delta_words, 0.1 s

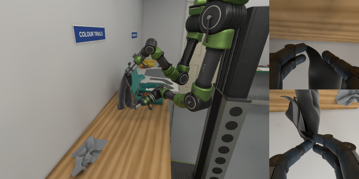R -49 262 935, -65 74 -14, 3 -16 -99, 0, tips 0 -11 144, 12 5 146, -12 4 148. L -11 533 943, -79 55 29, -34 0 -94, 28, tips 0 23 145, 12 -22 147, -12 -22 147. Base. Camera 1494, 0 38 92, 100 0 0

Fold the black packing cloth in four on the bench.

R right 0t500519491i500486493m500481490 L left 1 near 2 close 1t500500500i500500500m500500500 B500500500
